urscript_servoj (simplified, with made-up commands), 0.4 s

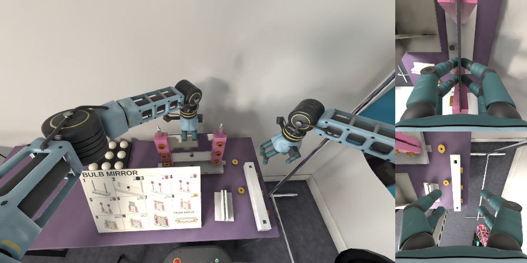R joints 67 69 -85 111 -104 78 -47, 425 -301 1000, 0 0 -100, 1 -100 0, 67, tips 19 -42 131, 19 42 131, -19 42 131, -19 -41 131. L joints 76 4 -93 54 -99 79 52, 544 10 984, -1 1 -100, 100 -1 -1, 0, tips 18 4 130, 19 -9 131, -19 -8 130, -19 5 131. Torso joints 852. Base. Head -2 52. Camera 130 -5 1545, 61 -2 -79, -4 -100 0
right: servoj([1.1683, 1.2005, -1.4814, 1.9316, -1.8089, 1.3541, -0.8265])
right: rq_move(102)
right: set_thumb([0.019, -0.042, 0.131])
right: set_index([0.019, 0.042, 0.131])
right: set_middle([-0.019, 0.042, 0.131])
right: set_ring([-0.019, -0.041, 0.131])
left: servoj([1.3232, 0.0670, -1.6293, 0.9497, -1.7332, 1.3752, 0.8991])
left: rq_move(255)
left: set_thumb([0.018, 0.004, 0.130])
left: set_index([0.019, -0.009, 0.131])
left: set_middle([-0.019, -0.008, 0.130])
left: set_ring([-0.019, 0.005, 0.131])
set_torso([0.852])
set_base([0.000, 0.000, 0.0000])
set_head([-0.0412, 0.9059])

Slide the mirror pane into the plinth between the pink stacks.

right: servoj([1.1683, 1.1987, -1.4814, 1.9286, -1.8082, 1.3544, -0.8277])
left: servoj([1.3097, 0.0587, -1.6352, 0.9314, -1.7394, 1.3595, 0.8920])
left: set_thumb([0.018, -0.016, 0.118])
left: set_index([0.019, 0.023, 0.109])
left: set_middle([-0.019, 0.023, 0.106])
left: set_ring([-0.019, -0.027, 0.106])
set_base([0.000, 0.000, 0.0001])
